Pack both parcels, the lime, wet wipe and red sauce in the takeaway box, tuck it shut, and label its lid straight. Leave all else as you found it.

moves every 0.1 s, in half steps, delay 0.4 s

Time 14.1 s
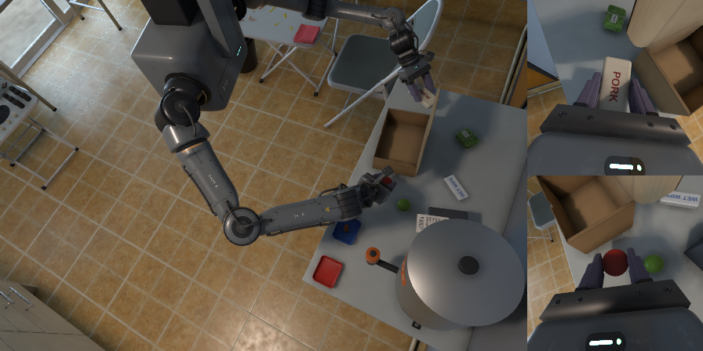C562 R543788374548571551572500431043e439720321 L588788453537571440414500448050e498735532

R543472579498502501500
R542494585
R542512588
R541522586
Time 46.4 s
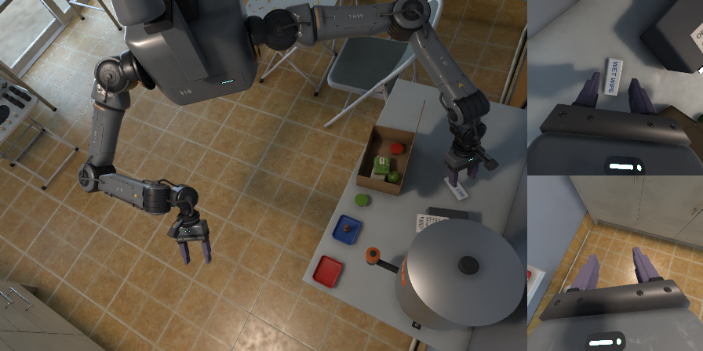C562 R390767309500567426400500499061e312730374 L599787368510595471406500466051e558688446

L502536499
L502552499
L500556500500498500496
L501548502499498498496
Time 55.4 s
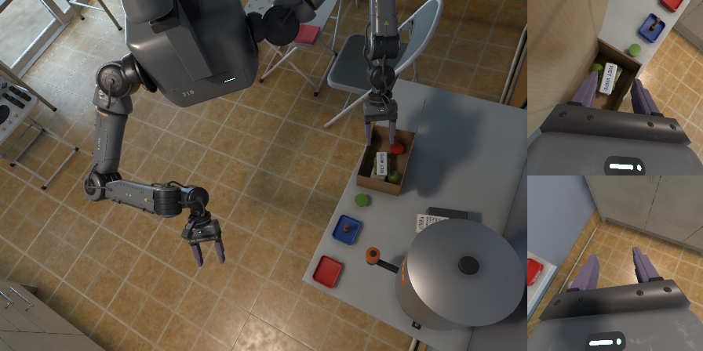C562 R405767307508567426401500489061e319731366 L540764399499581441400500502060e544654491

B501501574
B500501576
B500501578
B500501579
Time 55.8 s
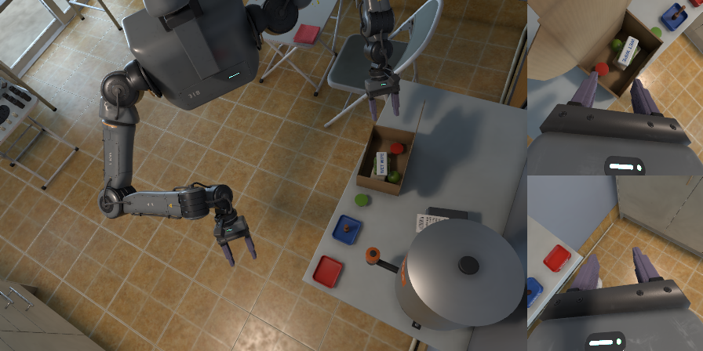C562 R432767309522567429404500471061e336731351 L548764425510581442401500483060e535654514

B500501578
B500501576
B500500574
B500500569
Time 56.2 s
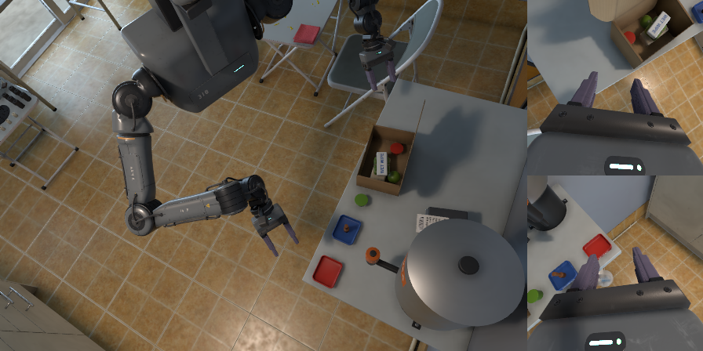C562 R465768318538567436414500449061e361731336 L550764458523581446408500460060e516654541

B500501564
B500501558
B500500552
B500500544
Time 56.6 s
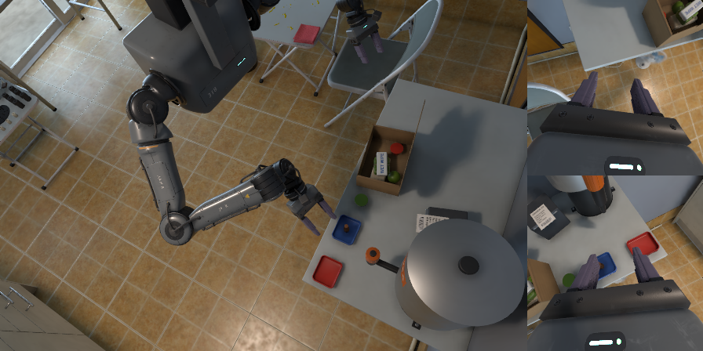C562 R495768334552567447429500430061e390731328 L544764490535581453420500440060e491654564

B501501536
B501501527
B500500518
B500500508
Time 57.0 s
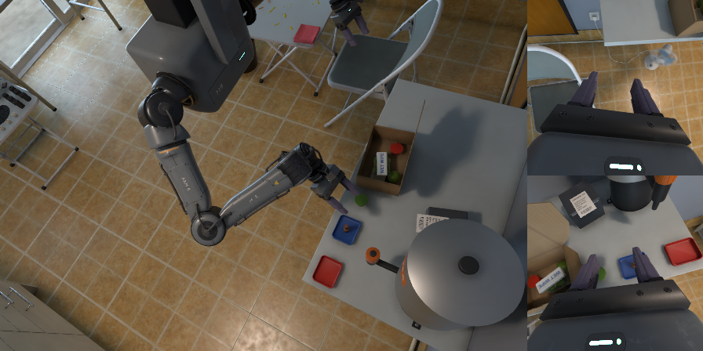C562 R514768350560567457442500419061e413731326 L535764513543581460432500427060e469653576

hold
hold
hold
hold
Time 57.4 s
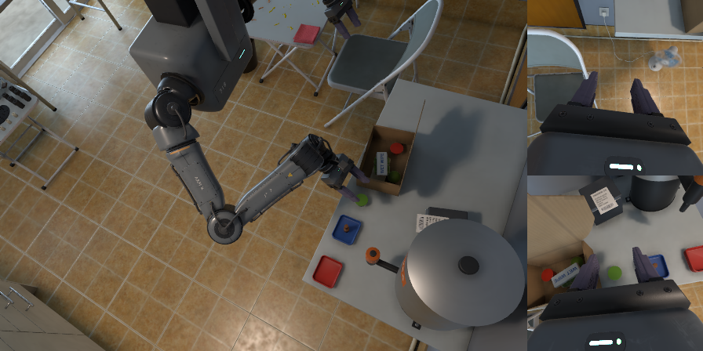C562 R521767358563567461448500414061e424731326 L531764522546581463438500422060e458654581

hold
hold
R519502479497500497500 L514496467482492510500
R541506455496498493500 L529490434466484518500
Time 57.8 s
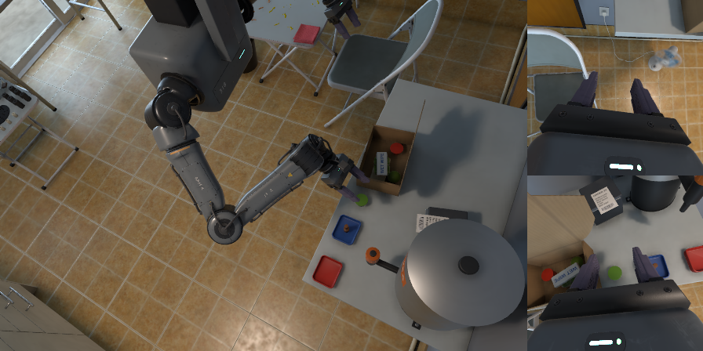C562 R521767358563567461448500415061e424731326 L531764522546581463438500422060e458654581

R556502435495490491500 L535486411457476523500
R557502434495480491500 L533482405455470527500
R561500442498466494500 L529478403456464532500
R567494446499452496500 L529474400459460535500
R573486457500446497500 L528472396461458535500
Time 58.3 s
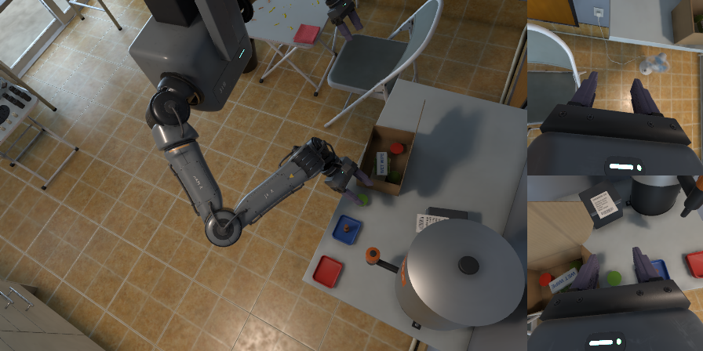C562 R525768354565565461449500414061e426720320 L534763515543579456443485419060e461657582

R572482471501448502500 L525472396461458535500
R561484488502460506500 L522470398463462534500
R545486501501472507500 L522468401467464533500
R525490502499484506500 L519468401472466529500
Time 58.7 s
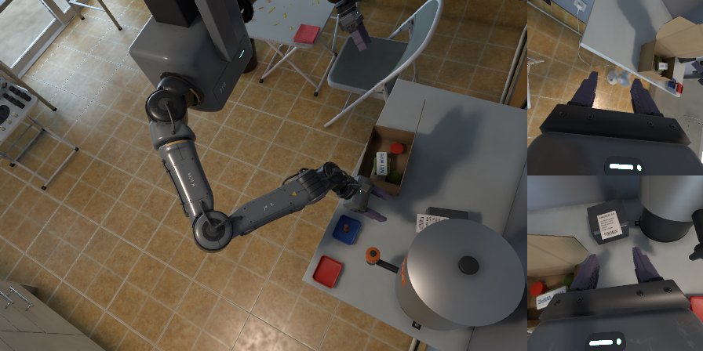C562 R539768341576561476470499404061e424704312 L541758493539571441473447419060e471668582

L516468398472468523500
L514468398474470519500
L515466399479474515500
L516464401482476513500e573544434
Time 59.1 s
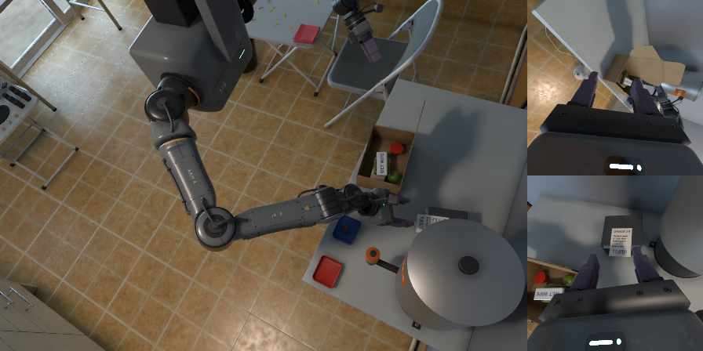C562 R553765337577563501501500400061e429700313 L546752470541564434513425435060e484680578

L516466401483478511500
R500500500 L515466399486482509500
L515466402490484506500
L516466406493484504500
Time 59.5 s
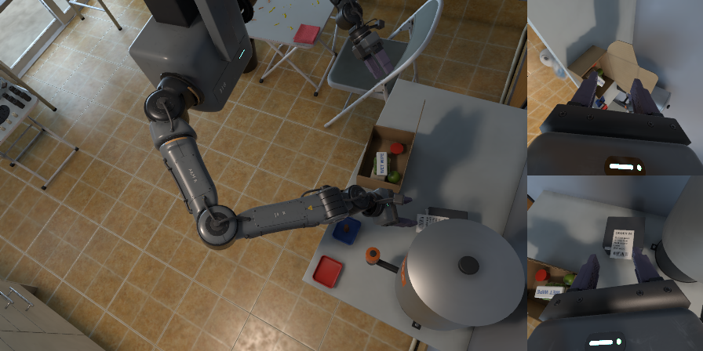C562 R553764337577564502503499400061e430699313 L550744447546558433537418456060e500692567

L518468412494486502500
L515474428496490501500
L510482447496494501500
L504490471498496501500
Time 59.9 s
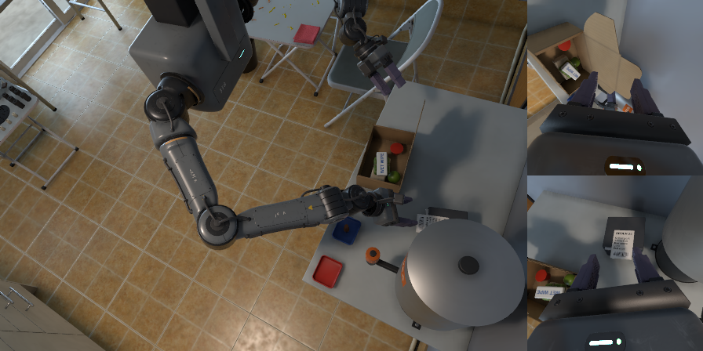C562 R553764337577564502503499400061e430699313 L553737425552554434548417471060e515700548

hold
hold
hold
L513512487e504500492
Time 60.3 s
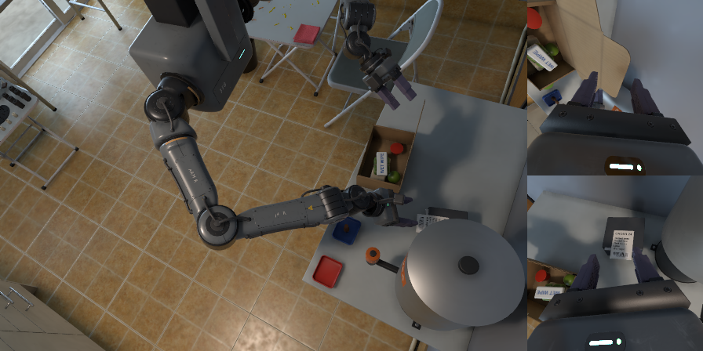C562 R554764337577564502503499400061e430699313 L557731408557552436552417479060e524704530

L525522474
L531528466
L530532464
L523532471
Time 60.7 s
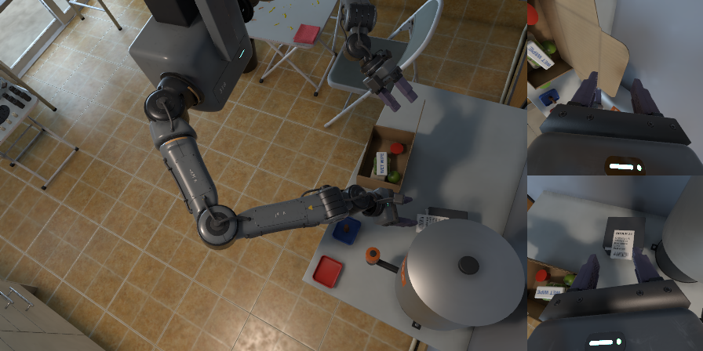C562 R554764337577564502503499400061e430699313 L557730407557552437552417479060e525704528

L515528480497500497500
L504522489493502485500
L495514497488502473500
L485508504486500465500e479534525
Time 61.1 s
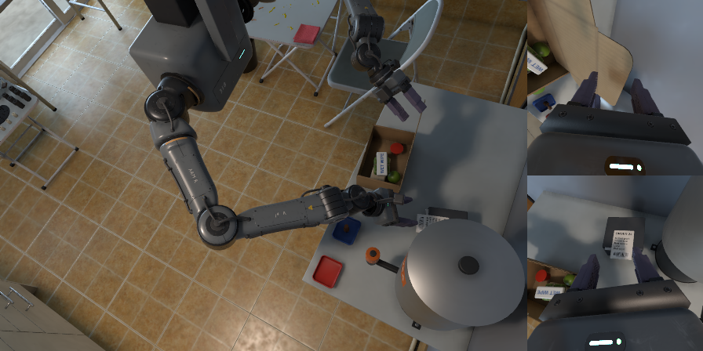C562 R554764337577564502503499400061e430699313 L563736400557552437552417479060e526706522

L482510507485500463500e472552516
L476518509486500465500e468562506
L473526512487500466500e472558492
L473536512488498471500e476550486
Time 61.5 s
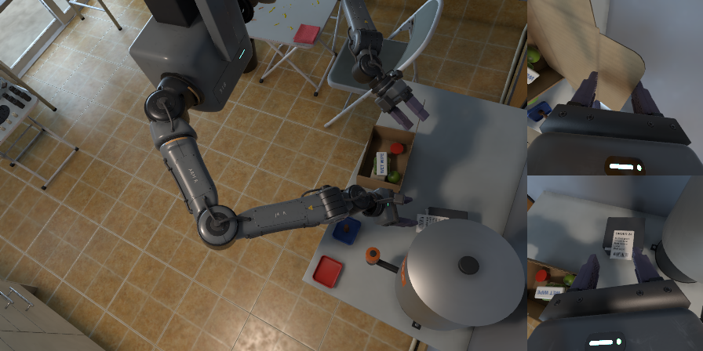C562 R554764337577564502503499400061e430699313 L564741397562542434543411483060e524710523

L473548512492498475500
L478546511493500480500
L482546507494500484500
L488544505497500490500
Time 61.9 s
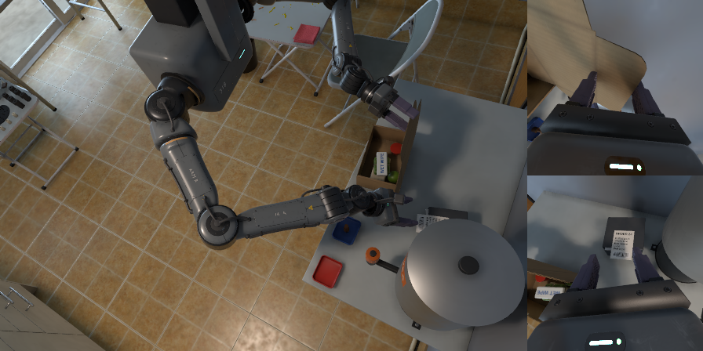C562 R554764337577564502503499400061e430699313 L560742399570515430515401495062e518722525

L491542502
L498532501499500498500
L502518499
L500498500501500504500
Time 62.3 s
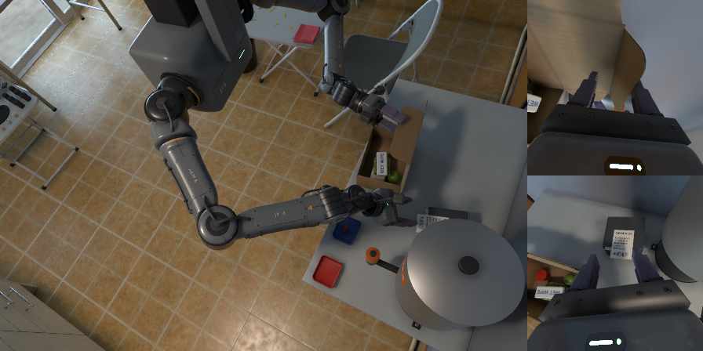C562 R553764337577564502503499400061e430699313 L555751401572499431499400500060e513731521

L500474500504500507500
L504456502505500512500e523466518
L509448505506500516500
L522452526508500519500
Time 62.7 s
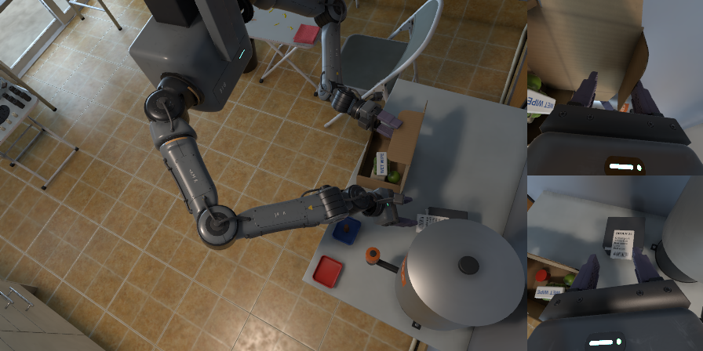C562 R553764337577564502503499400061e430699313 L554758402572496431496400501060e510735519

L529464551509500521500
L532478572509500521500
L530490582510502518500
L535500567524508504500
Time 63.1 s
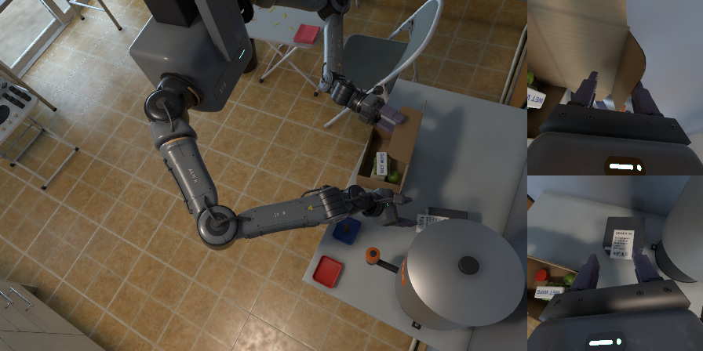C562 R553764337577564502503499400061e430699313 L555750402572505431505400498060e514728523

L545504548538516486500
L555506540548524476500e503438531
L560510544557528471500
L561514542558530470500
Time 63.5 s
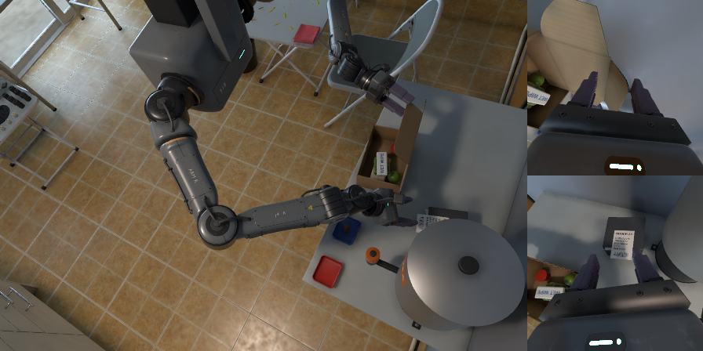C562 R554764337577564502503500400061e430699313 L562744417570521432520402491060e514715541

L555520535557532468500
L551524527554534465500
L548528523554534465500
L542534519556534464500
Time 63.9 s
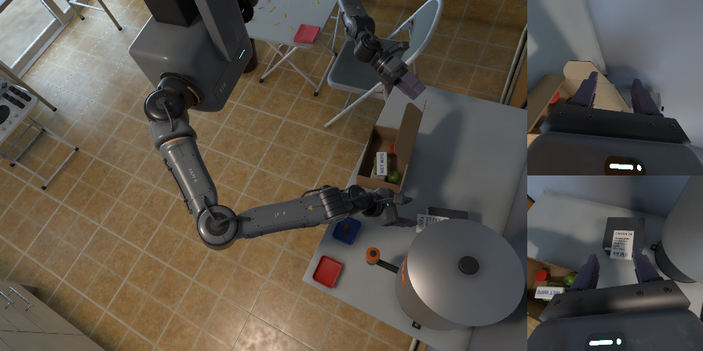C562 R554764337577564502503499400061e430699313 L573746427564535431500411455060e514702549

L537540513555534462500e521486472
L528544505551532468500e525486464
L523544502548530473500
L517538499540526479500
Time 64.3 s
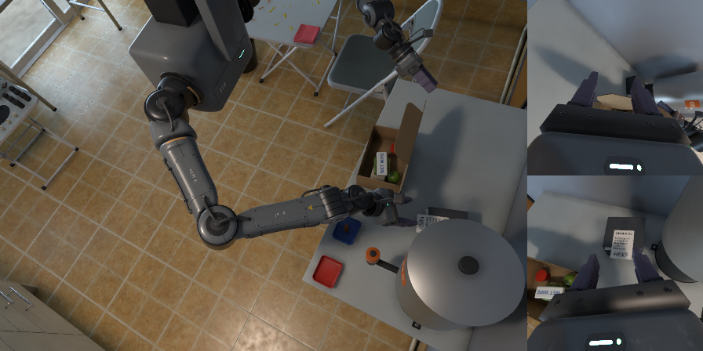C562 R553764337577564502503499400061e430699313 L585751434557548433465441427060e517696548

L510530497531520484500
L504516499518512493500
hold
L500500500500500500500
